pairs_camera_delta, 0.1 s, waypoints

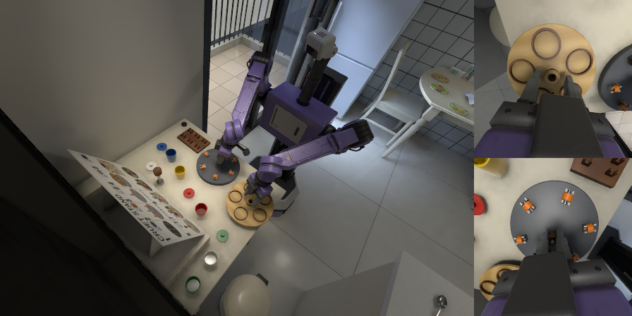R -82 7 1022, -35 54 77, 15 -77 62, 17. L 59 167 911, -28 66 70, -53 -71 45, 48. Base. Camera 885, 14 -60 -79

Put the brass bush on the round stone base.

R: position x=-2 y=+2 z=+3 rotation rx=+0.0 ry=-0.1 rz=+0.0 grip=-17 | L: position x=-1 y=+0 z=+0 rotation rx=+0.4 ry=+0.2 rz=-0.7 | base forward=+1 left=+0 turn_left=+0.0
